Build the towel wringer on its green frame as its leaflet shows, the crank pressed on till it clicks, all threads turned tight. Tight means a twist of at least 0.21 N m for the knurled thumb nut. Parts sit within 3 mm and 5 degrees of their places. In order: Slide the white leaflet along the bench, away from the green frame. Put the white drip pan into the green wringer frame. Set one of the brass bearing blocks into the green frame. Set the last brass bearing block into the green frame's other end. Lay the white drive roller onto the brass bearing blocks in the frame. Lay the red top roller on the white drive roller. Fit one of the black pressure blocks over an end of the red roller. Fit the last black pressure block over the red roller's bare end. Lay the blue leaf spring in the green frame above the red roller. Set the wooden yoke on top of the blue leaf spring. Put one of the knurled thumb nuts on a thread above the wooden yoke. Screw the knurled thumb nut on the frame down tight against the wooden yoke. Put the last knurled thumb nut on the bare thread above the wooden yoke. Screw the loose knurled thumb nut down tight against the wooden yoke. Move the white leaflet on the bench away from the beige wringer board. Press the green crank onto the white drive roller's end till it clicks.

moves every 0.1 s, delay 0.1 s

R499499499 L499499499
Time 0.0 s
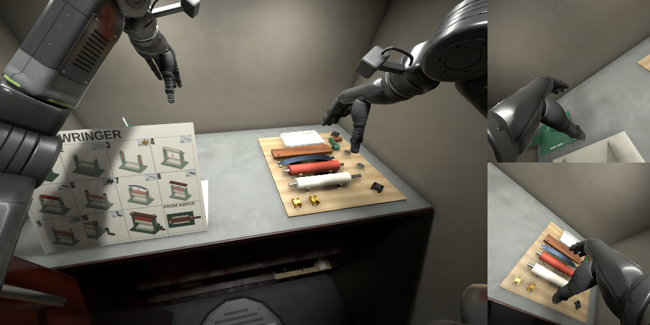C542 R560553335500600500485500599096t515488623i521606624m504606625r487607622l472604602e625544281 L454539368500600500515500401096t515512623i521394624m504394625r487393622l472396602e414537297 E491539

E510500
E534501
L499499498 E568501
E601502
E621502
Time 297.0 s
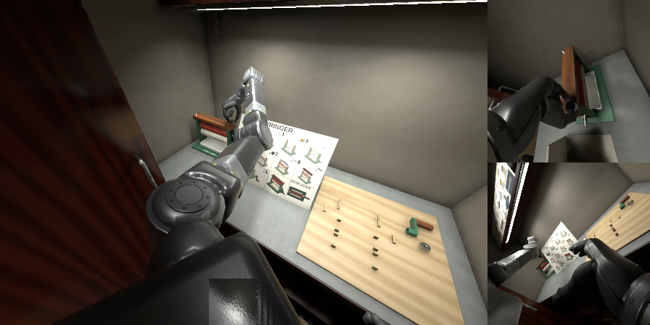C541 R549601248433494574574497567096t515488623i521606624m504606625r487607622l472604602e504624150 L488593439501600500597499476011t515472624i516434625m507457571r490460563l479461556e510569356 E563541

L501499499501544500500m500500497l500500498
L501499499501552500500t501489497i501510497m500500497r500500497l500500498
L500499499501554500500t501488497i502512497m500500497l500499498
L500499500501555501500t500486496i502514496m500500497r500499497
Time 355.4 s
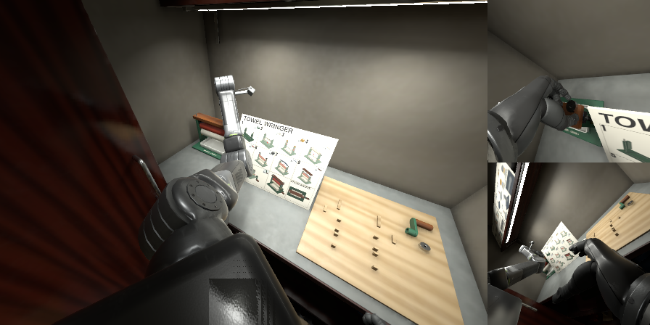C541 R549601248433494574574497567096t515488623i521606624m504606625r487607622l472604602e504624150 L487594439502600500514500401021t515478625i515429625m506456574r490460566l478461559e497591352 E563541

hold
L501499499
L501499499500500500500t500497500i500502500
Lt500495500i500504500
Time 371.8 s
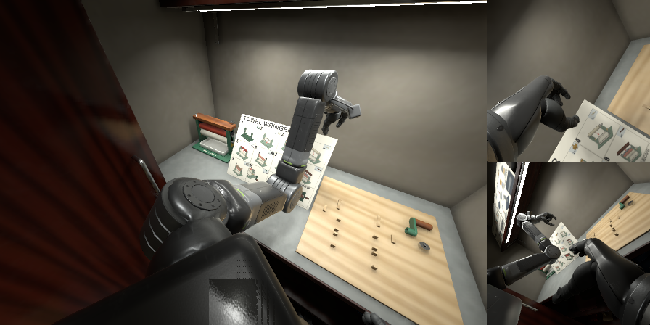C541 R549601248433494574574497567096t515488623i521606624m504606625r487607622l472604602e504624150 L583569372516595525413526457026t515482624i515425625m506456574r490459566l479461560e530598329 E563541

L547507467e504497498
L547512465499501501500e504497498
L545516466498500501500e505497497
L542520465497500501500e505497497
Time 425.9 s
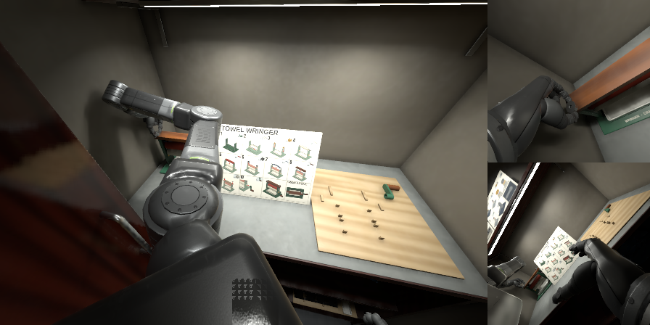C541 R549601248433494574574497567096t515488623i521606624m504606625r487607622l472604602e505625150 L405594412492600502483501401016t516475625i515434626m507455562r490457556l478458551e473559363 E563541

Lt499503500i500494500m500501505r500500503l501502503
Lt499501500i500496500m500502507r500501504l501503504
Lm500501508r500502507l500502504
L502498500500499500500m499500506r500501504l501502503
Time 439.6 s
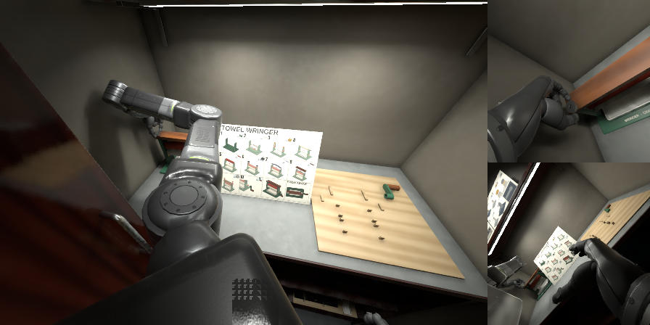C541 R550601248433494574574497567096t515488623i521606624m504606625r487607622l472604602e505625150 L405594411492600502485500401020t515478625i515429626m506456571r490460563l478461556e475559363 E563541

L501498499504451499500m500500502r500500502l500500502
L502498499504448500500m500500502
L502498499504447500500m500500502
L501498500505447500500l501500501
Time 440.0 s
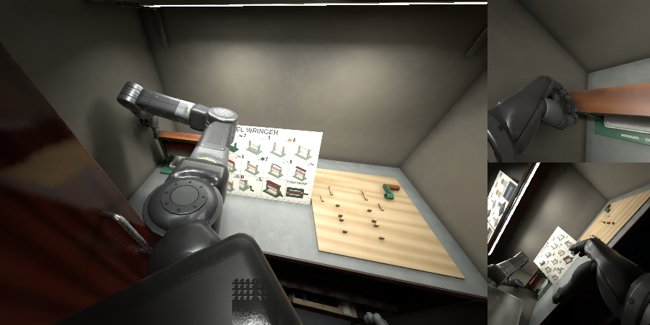C541 R550601248433494574574497567096t515488623i521606624m504606625r487607622l472604602e505625150 L405594411492600501547505412019t515477625i515429626m506456573r490460566l478461559e490562363 E563541

L500498500505447500500
L501499500504448500500
L501498500504449500500
L501498500504450500500
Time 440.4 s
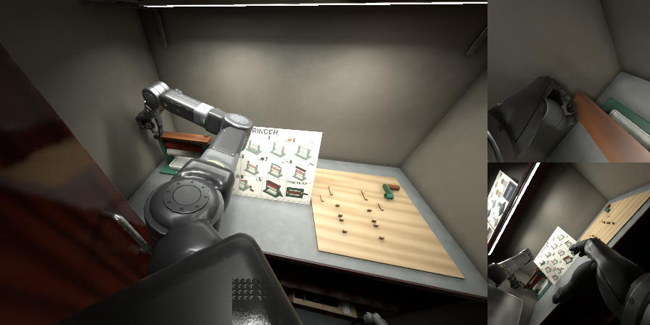C541 R549601248433494574574497567096t515488623i521606624m504606625r487607622l472604602e505624150 L404594411493600502593508464019t515477625i515429626m506456574r490460566l479461560e495567361 E563541

L501498500504449500500
L501498500504448499500
L501498499504450499500
L500498499504454499500
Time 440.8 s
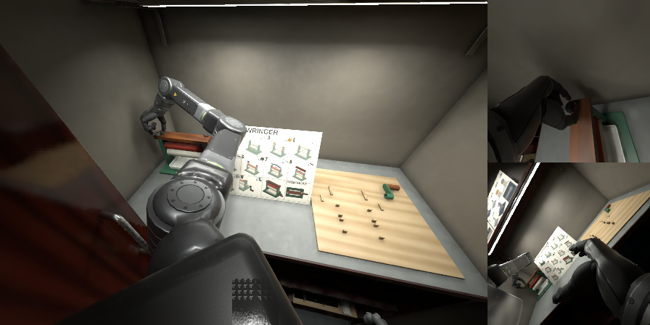C541 R549601248433494574574497567096t515488623i521606624m504606625r487607622l472604602e505624149 L404594412492600502594507533019t515477625i515429626m506456574r490460566l479461560e483565363 E563541

L501499499503460499500
L501499499502475499500
L502499498501489499500
hold
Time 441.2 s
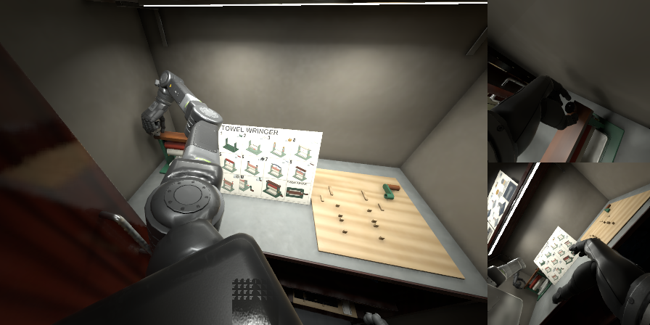C541 R550601248433494574574497567096t515488623i521606624m504606625r487607622l472604602e505624149 L404594411491600501570505571019t515477625i515429626m506456574r490460566l479461560e470559363 E563541

hold
hold
hold
Lt500496500i500504500
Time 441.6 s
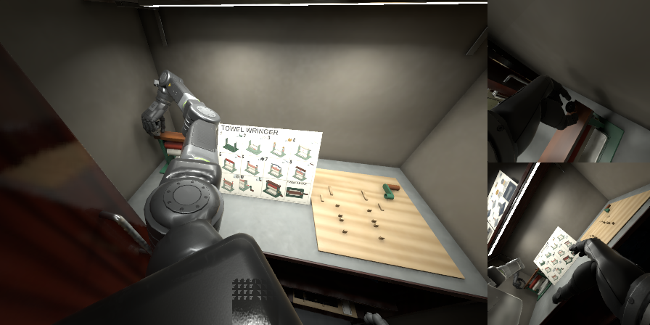C541 R550601248433494574574497567096t515488623i521606624m504606625r487607622l472604602e505625149 L404594411492600502570505571019t515477625i515429626m506456574r490460566l479461560e469559363 E563541

Lt500494500i500506500
Lt500494500i500506500
Lt500499500i500506500
Lt500498499i500502499
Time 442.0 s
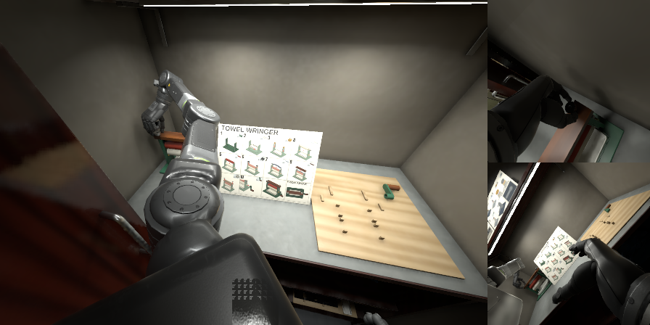C541 R549601248433494574574497567096t515488623i521606624m504606625r487607622l472604602e505625149 L404594411492600502570504571013t515474625i515434626m506456574r490460566l479461560e469559363 E563541

Lt500492498i500507498m500500499l500500499
Lt501486496i501511496m500500497r500500497l500500497
Lt501483496i502514496
L502498499500503500500m500500497r500500497
L502498499499516501500t501484496m500500497r500500497l501499498
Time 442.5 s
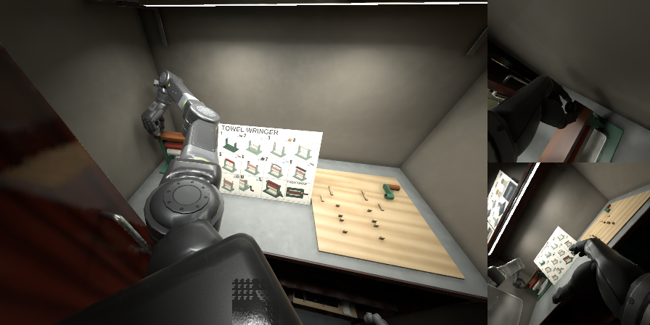C541 R550601248433494574574497567096t515488623i521606624m504606625r487607622l472604602e505624149 L404594411492600502570504571011t515472624i515436625m507456571r490460563l479461557e470559363 E563541

L502498499498530501500i502514496m500500497l501499498
L503498499497540501500m500500497r500500497l501499498
L502498499496547501500m500500497r500499497l500500498e544517496
L501499499495551502500
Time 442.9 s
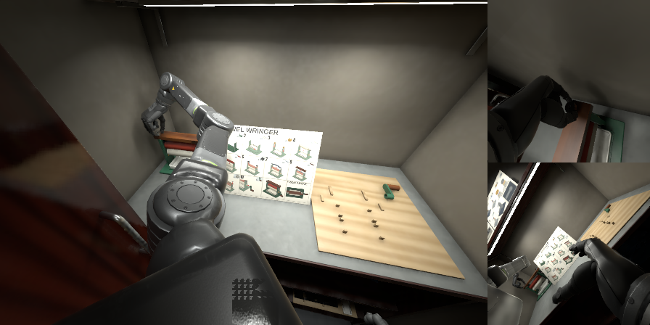C541 R550601248433494574574497567096t515488623i521606624m504606625r487607622l472604602e505625149 L404594412493600502593506537011t516472625i515436625m507456568r490460560l479460555e486567362 E563541

L501498498496551502500m500500497r500499497l500500498
L501498498496551502500
L501499498496550502500t498485496m500500497r500499498l500499498e509492500
L500498498496551502500
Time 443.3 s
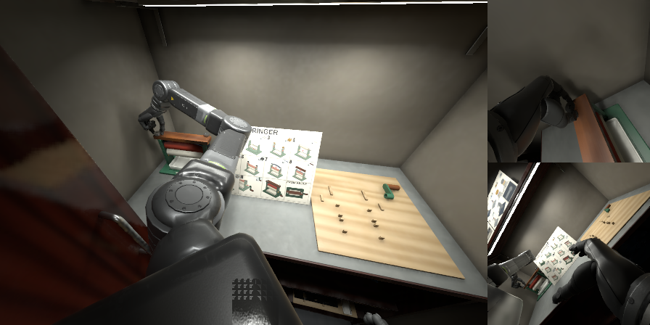C541 R549601248433494574574497567096t515488623i521606624m504606625r487607622l472604602e504624149 L404594411493600502595507469011t517472625i515436625m507456565r490459557l478460552e495566361 E563541

L500498498496552502500
L500499498496552501500m500499499r499498499l500499499
L499499499496553501500
L499498499497553500500
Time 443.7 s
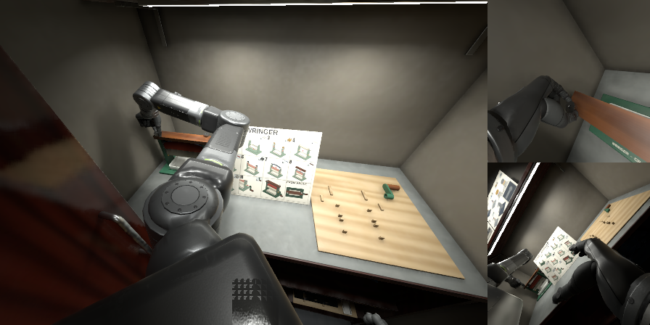C541 R549601248433494574574497567096t515488623i521606624m504606625r487607622l472604602e504624149 L405594411492600501552505414011t517472625i515435625m507455563r490458556l478458551e488561363 E563541

L499498499497553500500t496485495
L499498499497547500500
L498498499498529500500
L498498499500512500500
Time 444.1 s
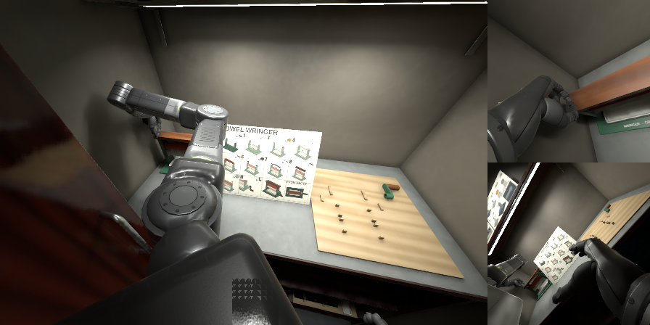C541 R549601248433494574574497567096t515488623i521606624m504606625r487607622l472604602e504624150 L405594412492600501488500401012t517472625i515436625m507455562r489457556l478458551e473558363 E563541

hold
hold
L501499499500500500500t495485496
hold
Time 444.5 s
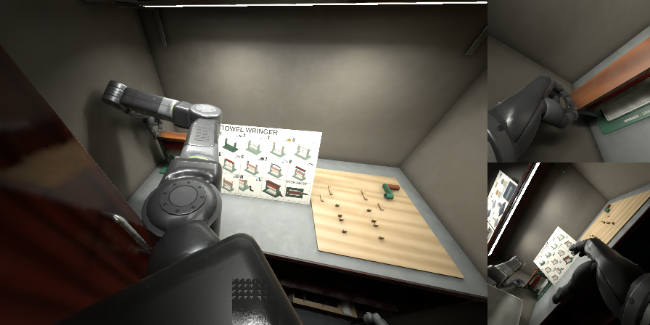C541 R549601248433494574574497567096t515488623i521606624m504606625r487607622l472604602e504624150 L405594411492600502483501401012t517472624i515436625m507455562r489457556l478458551e472558363 E563541

hold
hold
hold
Lt498493498i501508498
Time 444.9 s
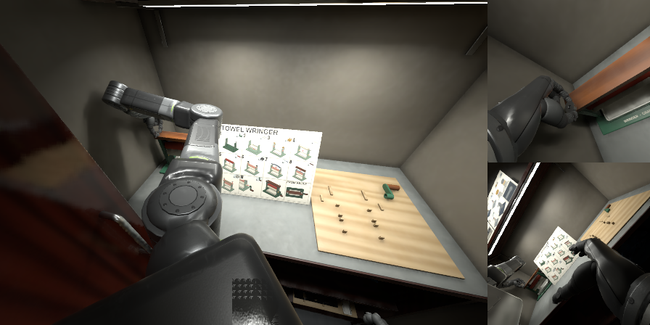C541 R549601248433494574574497567096t515488623i521606624m504606625r487607622l472604602e504624150 L405594411492600502483501401012t516472625i515436625m507455562r489457556l478458551e473558363 E563541

Lt501500500i500501500
Lt500501500i500499500
Lt500502500i500499500
Lt499502500i500498500
L501498500t499503500i500498500
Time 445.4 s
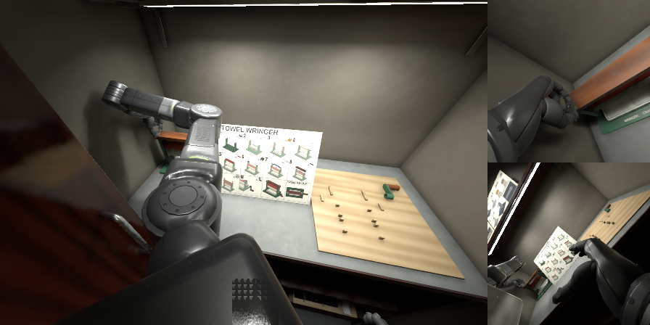C541 R549601248433494574574497567096t515488623i521606624m504606625r487607622l472604602e505625150 L405594411492600502483501401015t516474625i515433626m507455562r489457556l478458551e473558363 E563541

Lt499504500i500496500m500501504r500502504l501502503
Lt499503500m500502507r500501504l500501503
Lt499501500i500498500m500501508r500502507l500501503
Lm499500506r500500504l501503503
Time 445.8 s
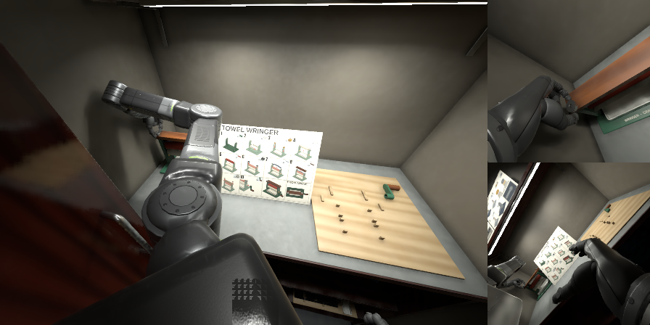C541 R550601248433494574574497567096t515488623i521606624m504606625r487607622l472604602e505625150 L405594411492600502483501401020t515478625i515429626m507457567r490458559l478459553e473558363 E563541

L501499500501489500500m499500505r500500504l501502504
L500499500502470500500m500500502r500500502
L501498500503454499500m500500502r500500502
L502498500504448499500l501500502
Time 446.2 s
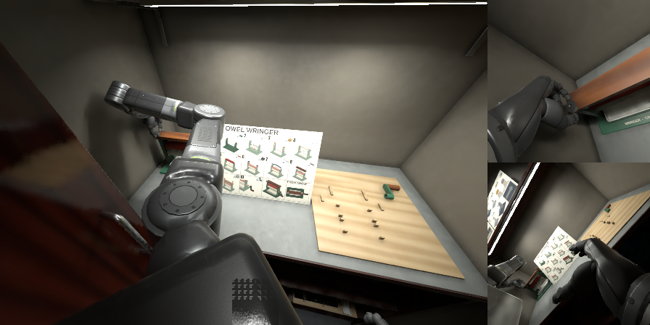C541 R550601248433494574574497567096t515488623i521606624m504606625r487607622l472604602e505625150 L405594411492600502508502400020t515477625i515428626m506457573r490459564l478461557e482559363 E563541

L502498500505447500500r500500501
L501498499504447500500r500501501
L500498499504448500500
L500498500504449500500m500500501r500501501e513508497
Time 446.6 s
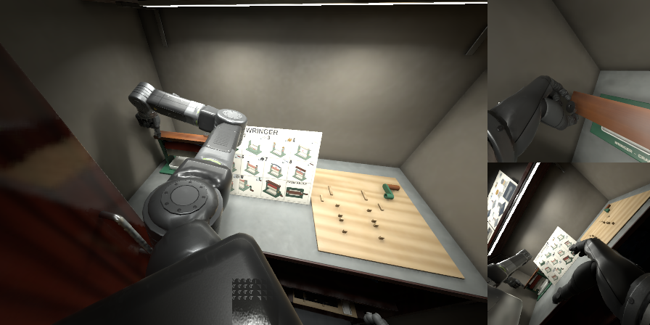C541 R549601248433494574574497567096t515488623i521606624m504606625r487607622l472604602e505625150 L404594411493600502571506430020t515477625i515428626m506457574r490459565l479461559e494563362 E563541

L501499501504450500500
L502498500504451500500
L501498500503450500500
L501498500504448500500
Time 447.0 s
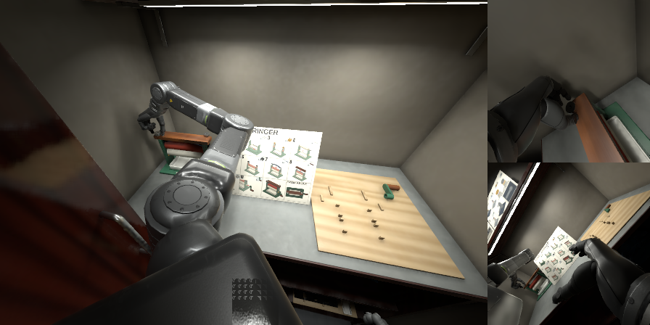C541 R549601248433494574574497567096t515488623i521606624m504606625r487607622l472604602e505624150 L404594412492600502599508491020t515477625i515428626m506457574r490460566l479461559e493567362 E563541

L500498499504448500500
L501499499504453499500e454481504
L501498499504458499500
L501498499503469499500
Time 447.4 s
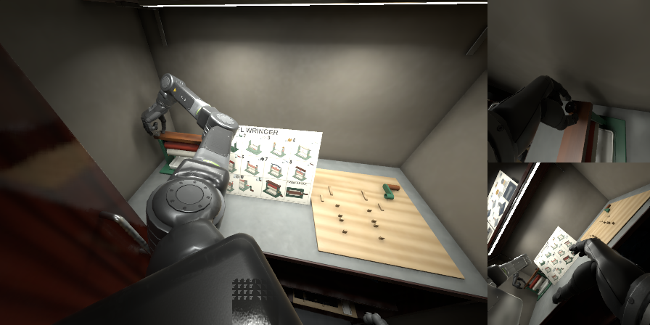C541 R549601248433494574574497567096t515488623i521606624m504606625r487607622l472604602e505624149 L404594412491600502584506554020t515477625i515428626m506457574r490460566l479461559e477561363 E563541

L501499498502483499500
hold
hold
L503498500500500500500
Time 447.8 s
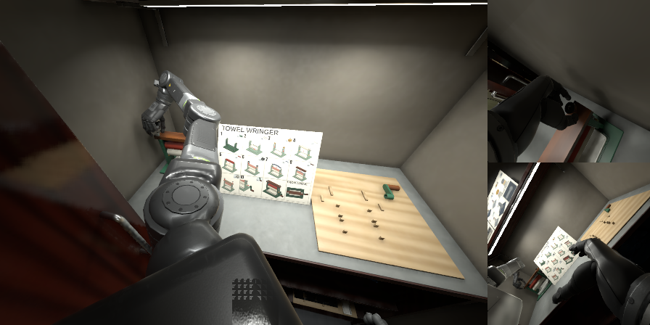C541 R550601248433494574574497567096t515488623i521606624m504606625r487607622l472604602e505625150 L404594411492600502570504571020t515477625i515428626m506457574r490460566l479461559e470558363 E563541

hold
hold
Lt500496500i500505500
Lt500494500i500507500
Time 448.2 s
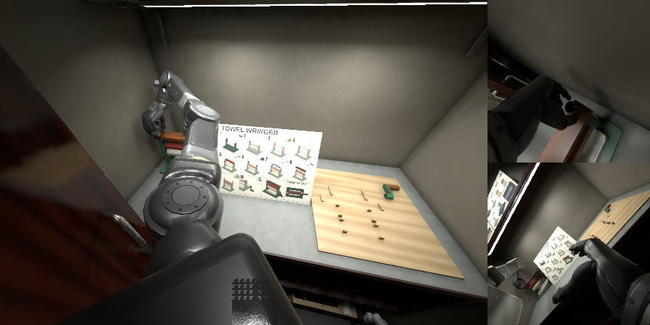C541 R550601248433494574574497567096t515488623i521606624m504606625r487607622l472604602e505624149 L404594412491600502570505571020t515477625i515428626m506457574r490460566l479461559e470558363 E563541

Lt500494500i500507500
Lt500494500i500507500
Lt500498499i500504499
Lt500493498i501509497m500500499r500500499
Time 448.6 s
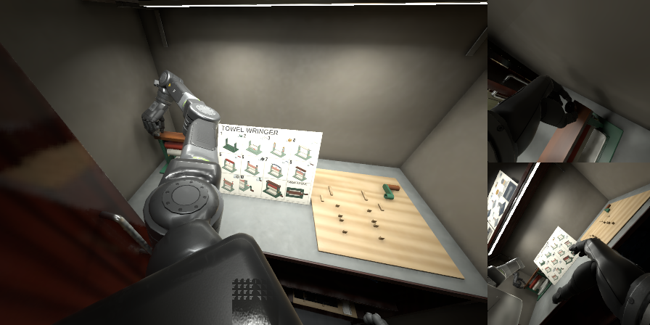C541 R550601248433494574574497567096t515488623i521606624m504606625r487607622l472604602e505624149 L404594412492600502570505571012t515473625i515435627m506457574r490460566l479461559e470558363 E563541

Lt501488496i502514495m500500497r500500497l500500498
Lt501484496i502516495l501500497
L502498499500502500500m500500497r500500497
L502498499499515500500t501485496m500500497r500500497l501499497
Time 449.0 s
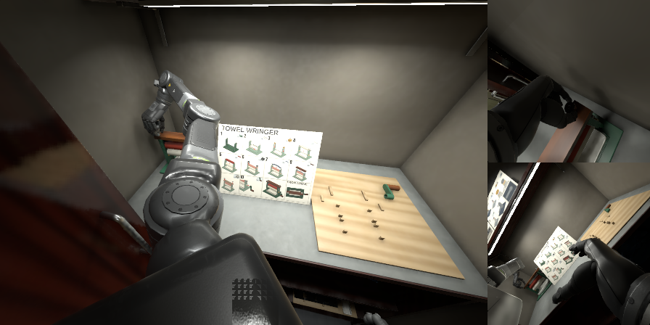C541 R550601248433494574574497567096t515488623i521606624m504606625r487607622l472604602e505624149 L404594412492600502570504571010t515472624i515436625m506457571r490460563l479461557e470558363 E563541

L502498499498529501500m500500497r500500497e541515502
L503498498497539501500m500500497r500500497l500500498
L503499498496545501500m500500497r500499497l500500498
L502499498495550502500
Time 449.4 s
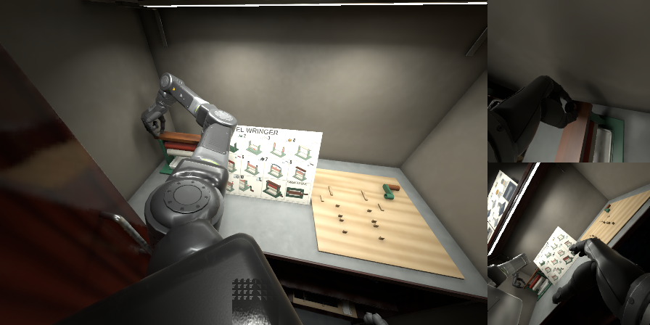C541 R550601248433494574574497567096t515488623i521606624m504606625r487607622l472604602e505624149 L404594412493600502595506530010t517472624i515436626m506456568r490460560l479461554e487564362 E563541

L501498498495550502500t498486496m500500497r500499497l500499498
L501498498496549502500
L501499498496548502500m500500497r500499498l500499499
L500499498497547502500e502485501
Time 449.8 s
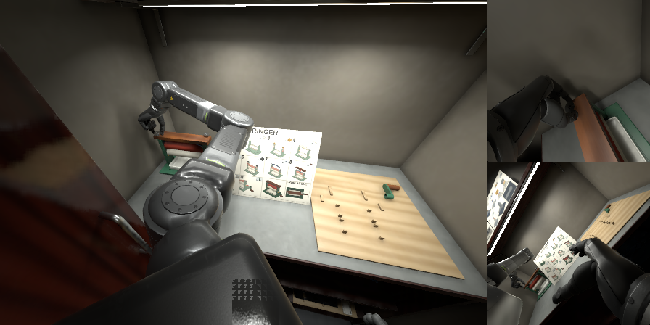C541 R549601248433494574574497567096t515488623i521606624m504606625r487607622l472604602e504624149 L405594412493600502593507464010t517472624i515436626m507456565r490459557l479460552e497561361 E563541

L500499498496547502500
L499498498496549501500t497486496m500499499r500499499l500499499
L499499498496550501500
L498499498497552501500
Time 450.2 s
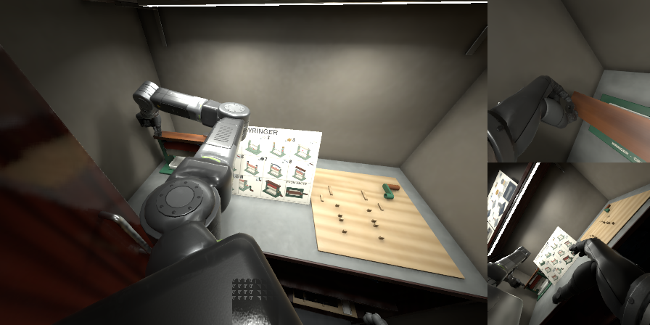C541 R549601248433494574574497567096t515488623i521606624m504606625r487607622l472604602e504624149 L405594412492600501552505415011t517472624i515436626m507456563r490458556l478459551e490555363 E563541

L498498498497553501500
L498498499496553501500
L498498499497539501500
L498499499499520500500
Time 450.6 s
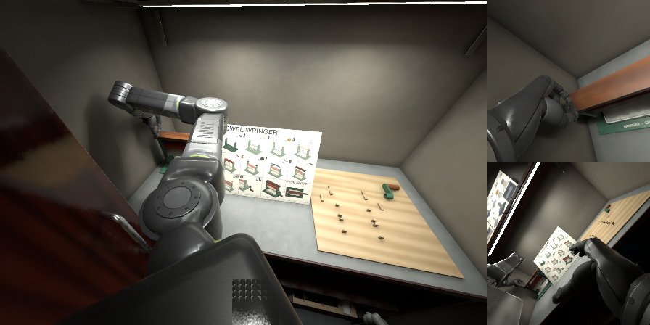C541 R549601248433494574574497567096t515488623i521606624m504606625r487607622l472604602e504624150 L405594412491600501488500401011t518473625i515437625m507455563r490458556l478459551e475553364 E563541

Lt494485496r499499500
L498498499
hold
L501499500
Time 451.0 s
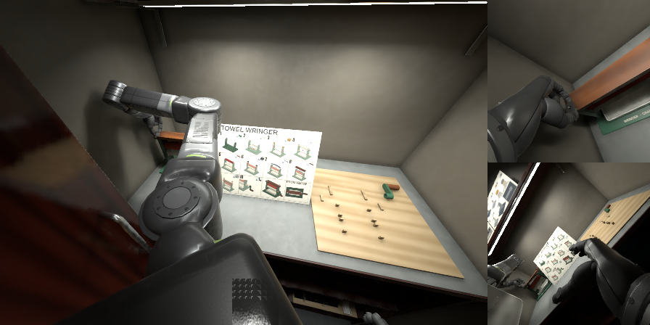C541 R549601248433494574574497567096t515488623i521606624m504606625r487607622l472604602e504624150 L405594412492600502483500401012t517473625i515437625m507455563r490457556l478458551e473553363 E563541

hold
hold
hold
Lt497488497i502511497
Lt499496499i501504499
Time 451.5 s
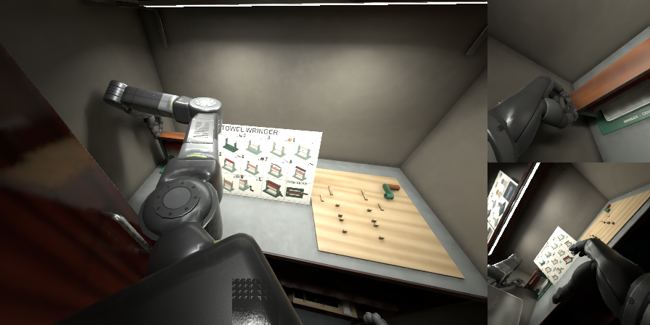C541 R549601248433494574574497567096t515488623i521606624m504606625r487607622l472604602e504625150 L405594412492600502483500401012t516473625i515437625m507456563r490457556l478458551e474553364 E563541

Lt500501500i500499500
Lt500501500
Lt499502500i499498500
Lt499502500i500498500
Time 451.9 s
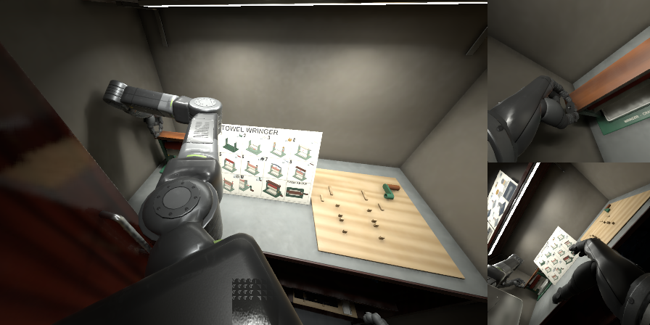C541 R549601248433494574574497567096t515488623i521606624m504606625r487607622l472604602e505625150 L405594412492600502483500401015t517475625i515435626m507456563r490457556l478458551e474553363 E563541

Lt499504500i500494500m500500502r500501501l500501501
Li500494500m500503504r500500503
Lt499501500i500496500m500502507r500501504l500501504
Li500499500m500501507r501503505
